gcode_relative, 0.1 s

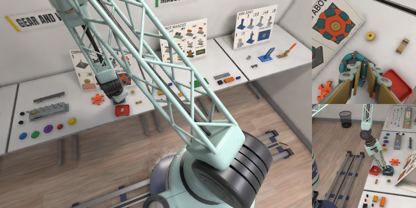R 638 245 86, 40 -2 -92, -84 -41 -36, 16. Camera 43 189 919, 48 -16 -87, -32 -95 0

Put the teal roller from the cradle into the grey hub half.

G91 G1 X-0.3 Y0.1 Z-4.1 A0.0 B0.0 C0.0 S12.3
